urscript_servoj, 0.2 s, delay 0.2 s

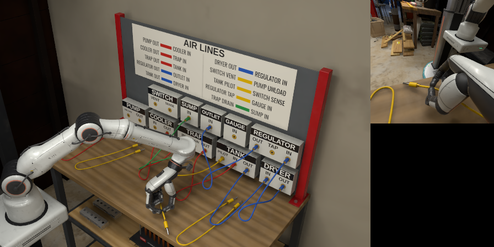R joints 38 51 67 -65 126 147, 414 -441 32, -26 -33 -91, -79 61 0, 0, tips 25 54 155, 26 74 157, 9 64 89, -15 60 80, -31 59 72. Torso joints 439. Base. Camera -499 -1284 1251, 67 53 -53, 62 -78 0
servoj([0.6655, 0.8954, 1.1631, -1.1297, 2.1949, 2.5585])
rq_move(255)
set_thumb([0.025, 0.054, 0.155])
set_index([0.026, 0.074, 0.157])
set_middle([0.009, 0.064, 0.089])
set_ring([-0.015, 0.060, 0.080])
set_little([-0.031, 0.059, 0.072])
set_torso([0.439])
set_base([0.000, 0.000, 0.0000])

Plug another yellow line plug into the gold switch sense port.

servoj([0.5537, 0.8495, 1.2723, -1.1436, 1.9685, 2.5219])
set_thumb([0.025, 0.064, 0.150])
set_index([0.028, 0.065, 0.152])
set_ring([-0.015, 0.061, 0.080])
set_little([-0.030, 0.059, 0.072])
set_base([0.000, 0.000, 0.0001])
